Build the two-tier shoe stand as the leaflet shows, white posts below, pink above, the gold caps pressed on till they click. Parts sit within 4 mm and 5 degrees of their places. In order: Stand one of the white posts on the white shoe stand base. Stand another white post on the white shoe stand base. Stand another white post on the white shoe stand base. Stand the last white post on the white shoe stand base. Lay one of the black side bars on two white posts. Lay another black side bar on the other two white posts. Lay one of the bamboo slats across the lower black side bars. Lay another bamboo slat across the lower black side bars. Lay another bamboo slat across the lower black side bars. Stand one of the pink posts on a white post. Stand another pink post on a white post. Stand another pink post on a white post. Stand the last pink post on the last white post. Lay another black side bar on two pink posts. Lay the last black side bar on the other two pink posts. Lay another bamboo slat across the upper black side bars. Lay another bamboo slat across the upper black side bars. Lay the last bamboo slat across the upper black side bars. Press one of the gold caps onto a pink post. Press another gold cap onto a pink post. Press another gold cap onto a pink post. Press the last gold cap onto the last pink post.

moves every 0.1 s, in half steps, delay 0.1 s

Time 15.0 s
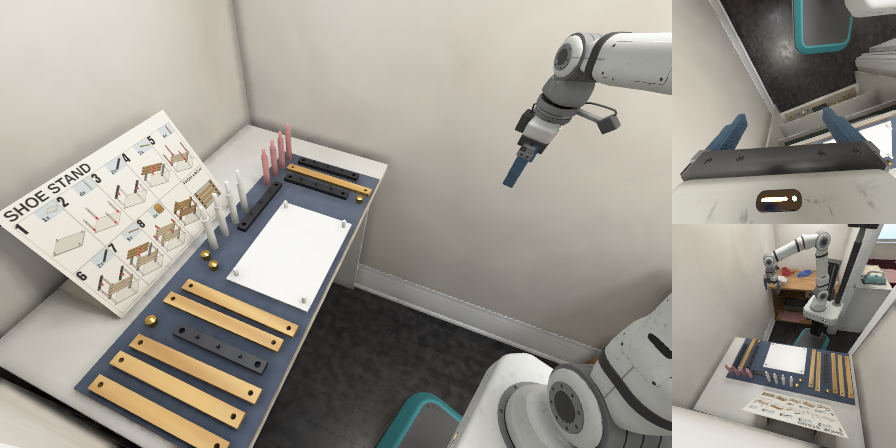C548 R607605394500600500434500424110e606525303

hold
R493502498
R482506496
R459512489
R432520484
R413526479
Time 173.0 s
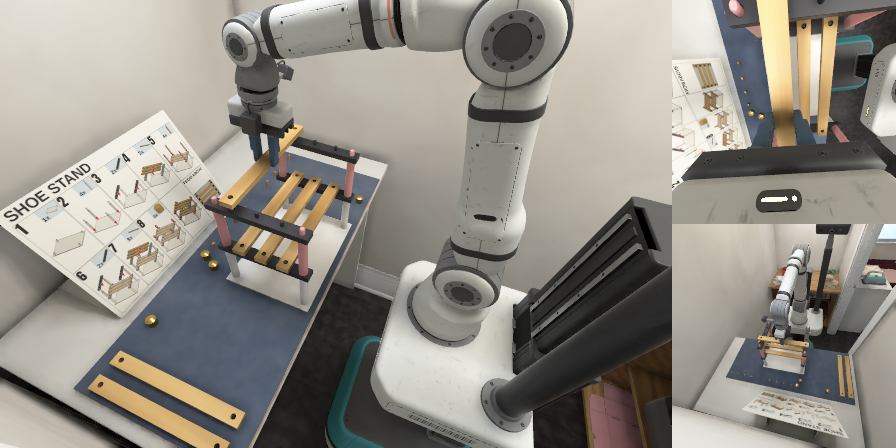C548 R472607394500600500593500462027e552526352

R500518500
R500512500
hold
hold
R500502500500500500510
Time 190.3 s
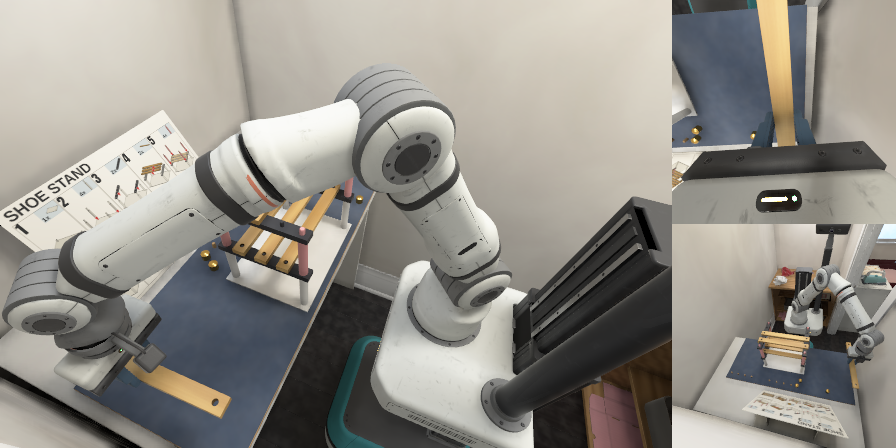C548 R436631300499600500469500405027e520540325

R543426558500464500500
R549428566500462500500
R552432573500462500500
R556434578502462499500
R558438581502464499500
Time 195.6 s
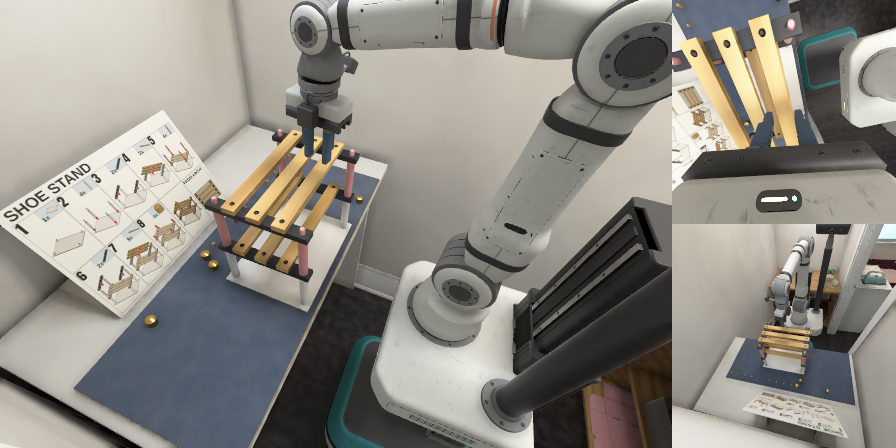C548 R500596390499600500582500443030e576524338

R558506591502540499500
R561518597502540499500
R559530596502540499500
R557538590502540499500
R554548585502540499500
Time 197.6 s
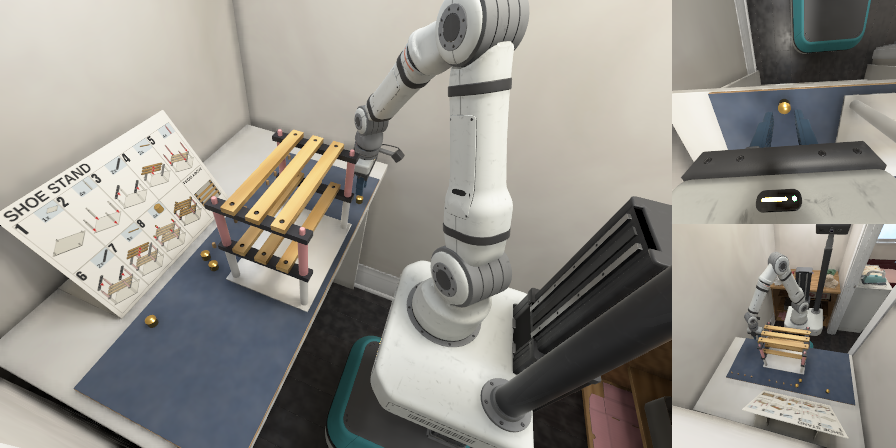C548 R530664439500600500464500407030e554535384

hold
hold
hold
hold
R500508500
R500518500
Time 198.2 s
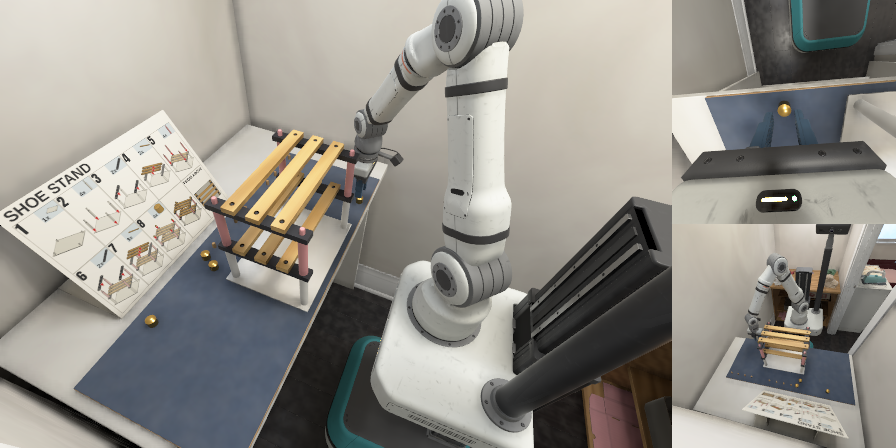C548 R530666439500600500462500407030e554535385

R502528499
R500532500
R499528498
R500520500501500502470
R502510499
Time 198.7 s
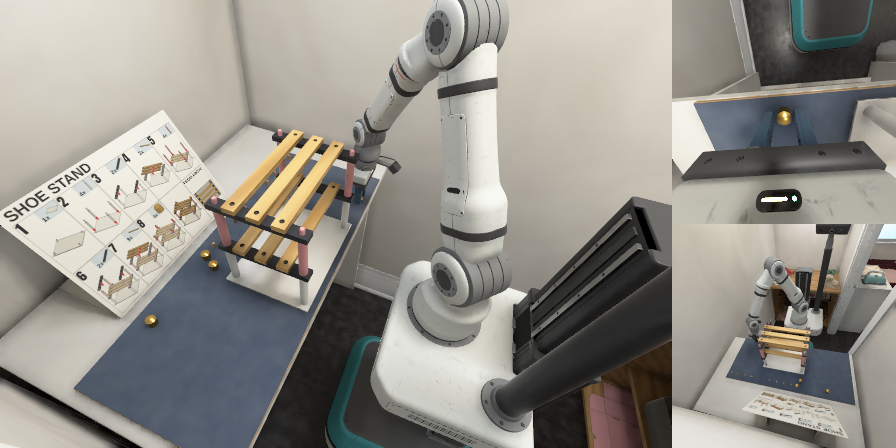C548 R530673439500600500462500407030e552538389

R502504499
R500502500
hold
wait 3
R498488501
R498470501
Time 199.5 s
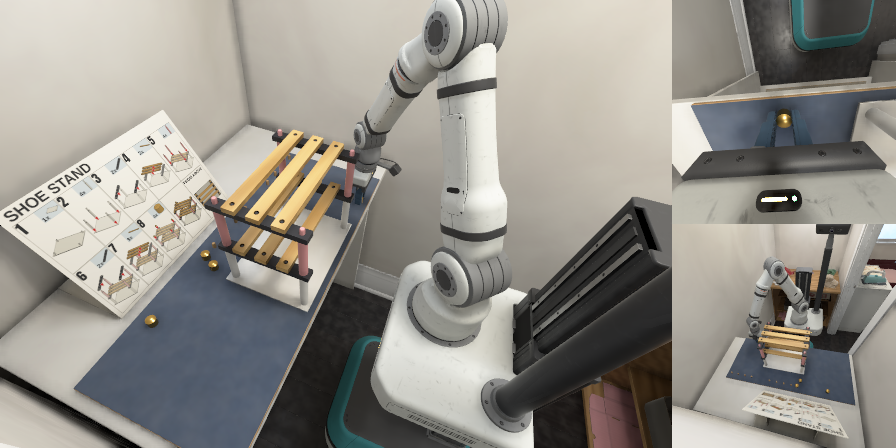C548 R531673439499600501462500407021e552538389

R500438500
R502412499
R502392499
R500386500
R500382500
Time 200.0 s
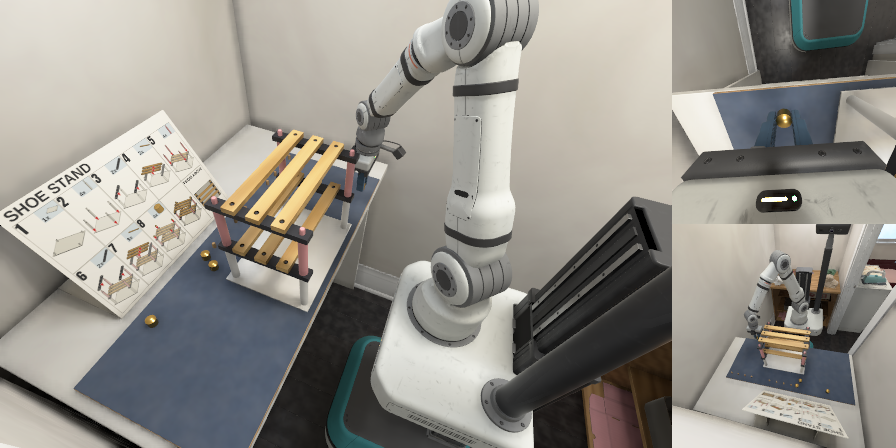C548 R531653439499600501462501407021e558530374

R497382500
R492382499
R480384498
R461392492
R442402487
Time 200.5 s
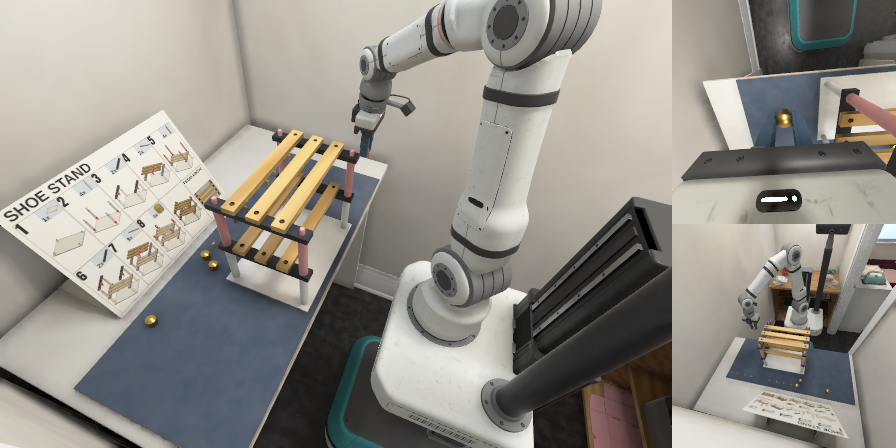C548 R528623439499600501462500407021e564526360

R422416485
R408430483
R398444480
R393456479
R387472479
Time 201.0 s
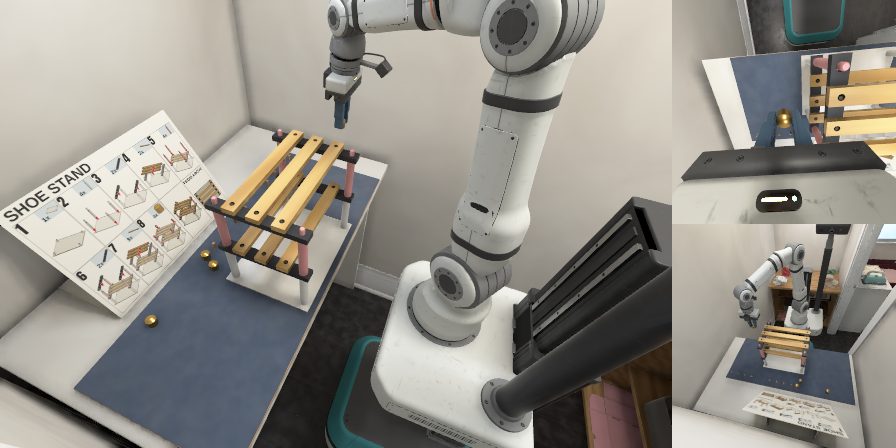C548 R506604434500600501463501407021e558526360

R384484478
R390496479
R401502481
R428504485
R455502492
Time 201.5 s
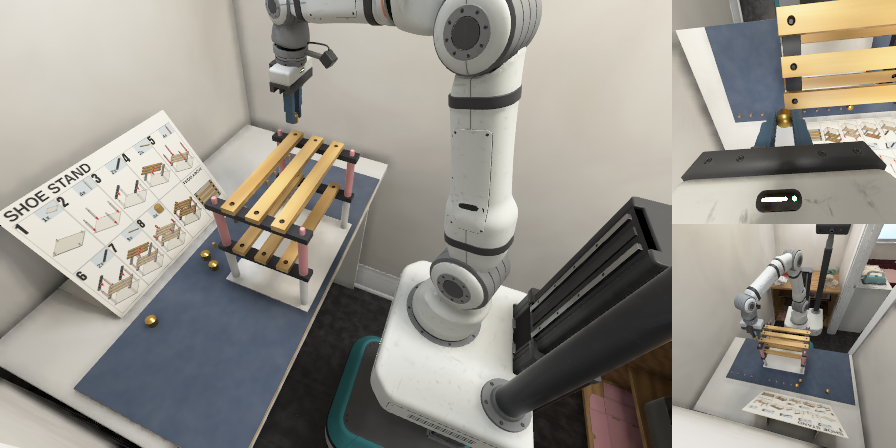C548 R479601428500600500463500407021e546530365

R481502495
R494500499
hold
hold
hold
hold
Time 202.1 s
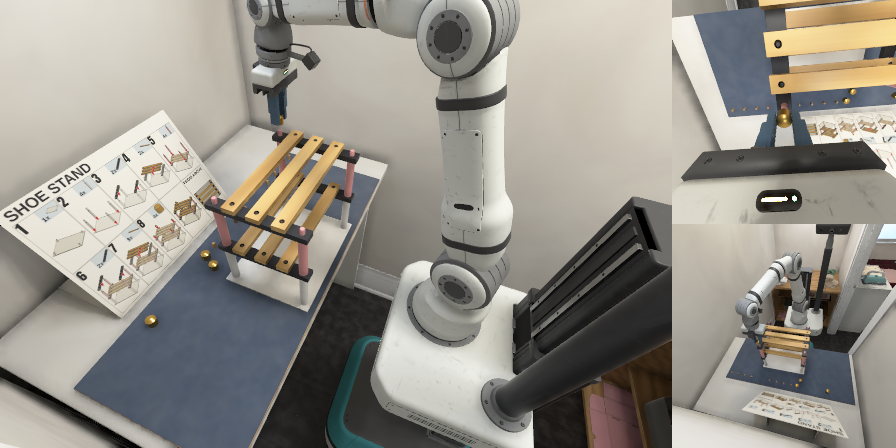C548 R475601428499600500463500407021e544531366

R500508500
R500518500
R502524499
R502522499
R502522499
R500524500
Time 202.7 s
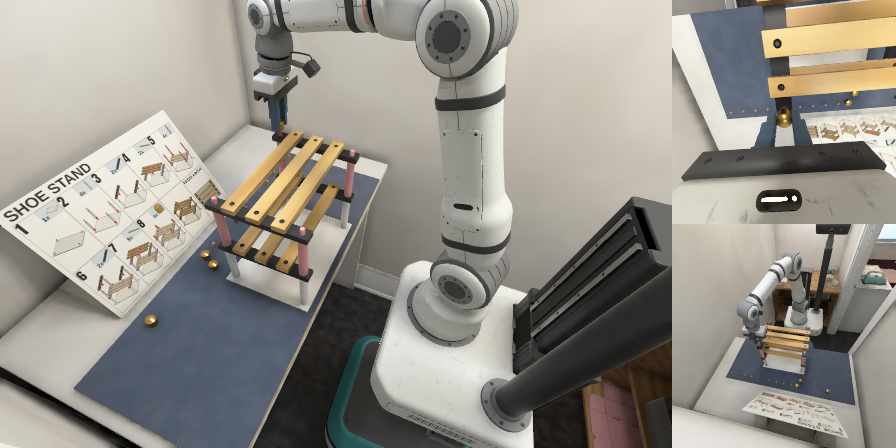C548 R475605428499600500463500407021e544531366

R500526500
R500526500
R500528500
R500534500
R498534501
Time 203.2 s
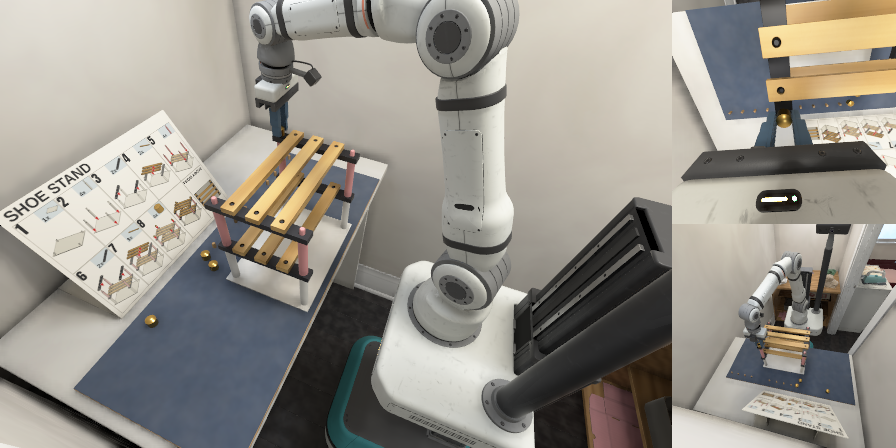C548 R475609428498600501463500407021e544531367

hold
hold
hold
R500518500
R500510500
R500500500
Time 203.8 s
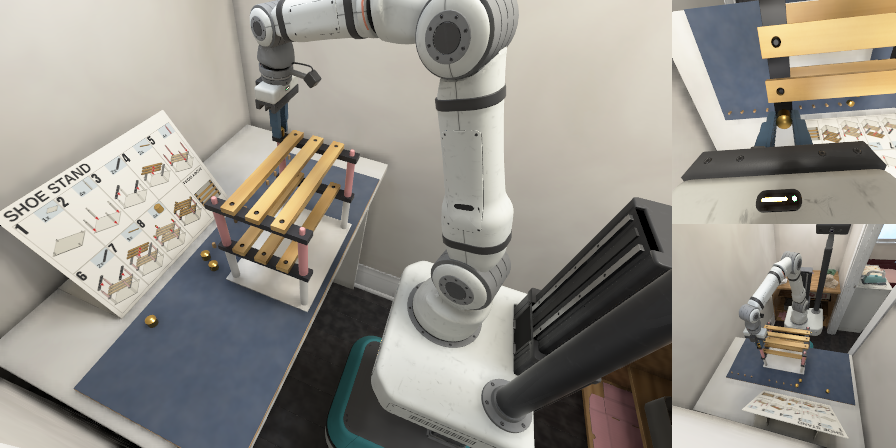C548 R475609428498600501463500407021e544531367

R500492500
R500490500
hold
hold
hold
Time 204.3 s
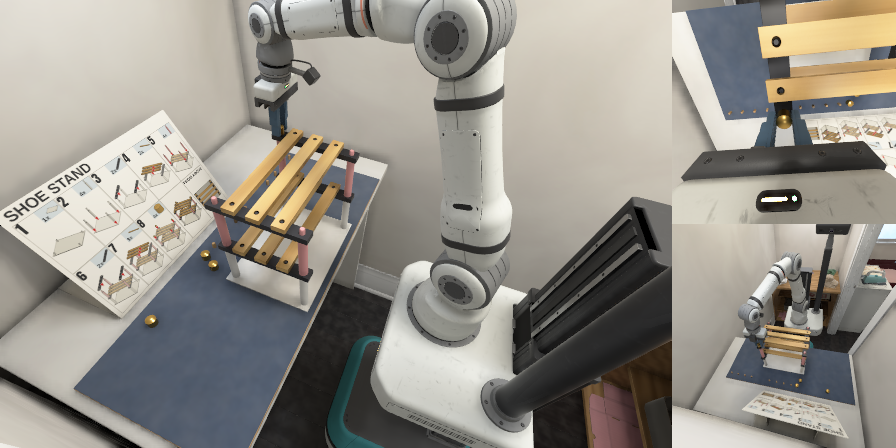C548 R475608428499600501463500407021e544531367

hold
R500502500
R500506500
R502506499
R502504499500500500510
R500500500500500500509
hold
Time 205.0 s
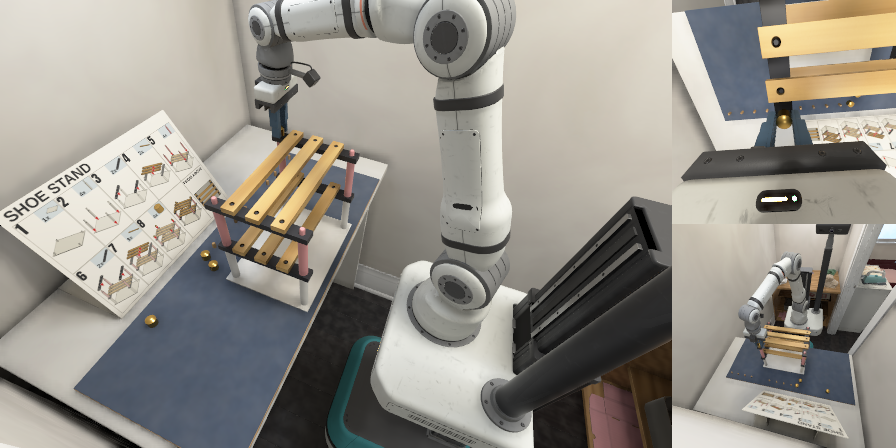C548 R475609428499600501463500407023e544531367

hold
R500498500
R502486499
R500470500
R500442500
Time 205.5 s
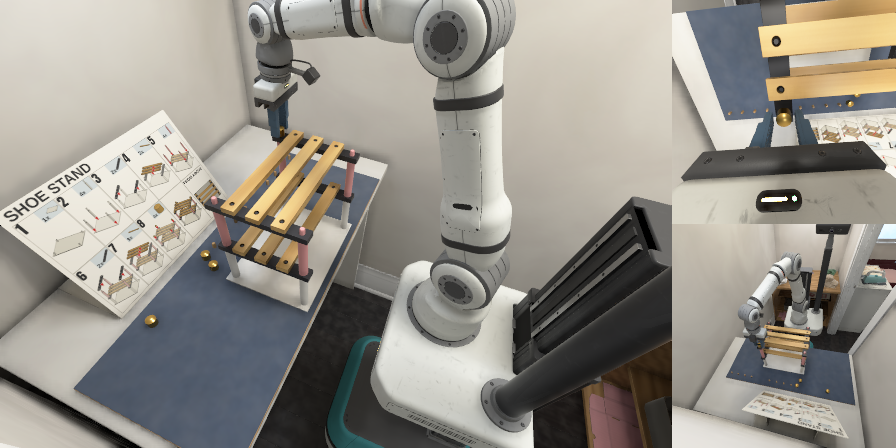C548 R475608428499600500463500407030e544531367

R498418497
R492400486
R485398474
R471420457
R460450442
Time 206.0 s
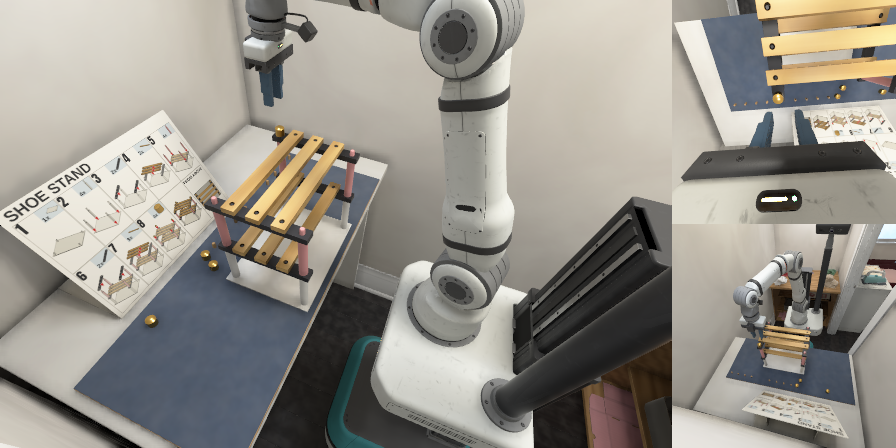C548 R472584423499600501463500407030e544530364

R448490427
R441518417
R440544413
R442556416
R445564419
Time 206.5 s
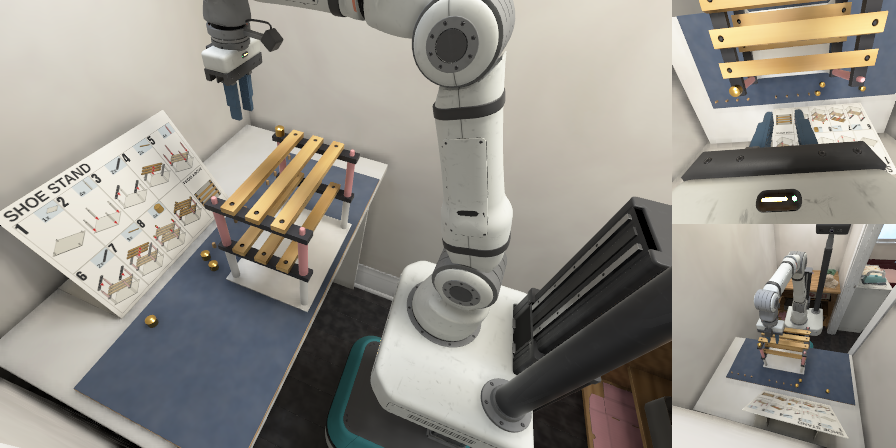C548 R457589402499600501463500407030e540530358

R444564422
R444566422
R447568422
R448572424
R449572425
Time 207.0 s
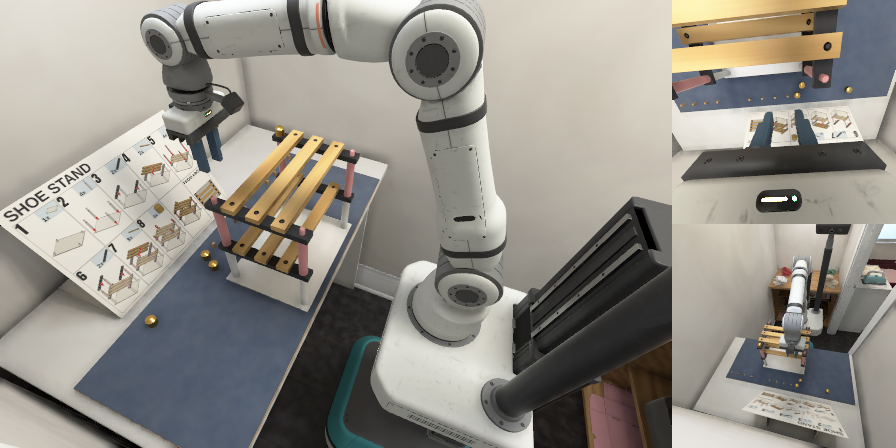C548 R445605384499600501462500407030e533532355

R448574427
R449576428
R450578430
R453580430
R453580430
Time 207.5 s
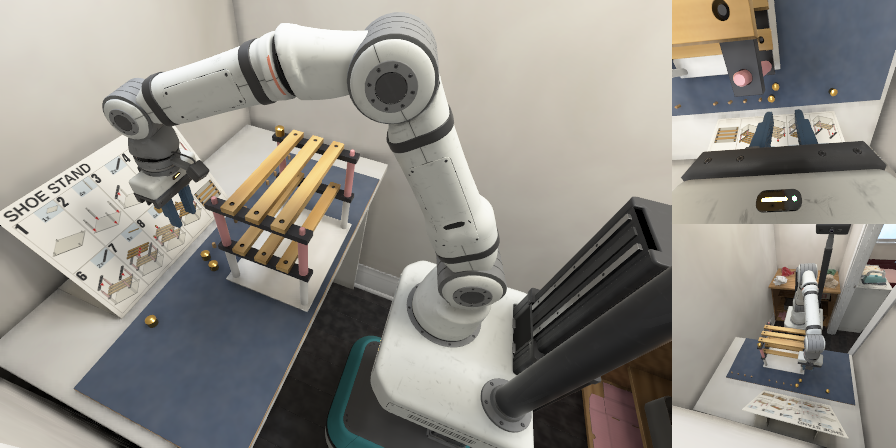C548 R431624365499600500462500407030e521538351

R452580431
R453580433
R453582433
R453582433
R453580433
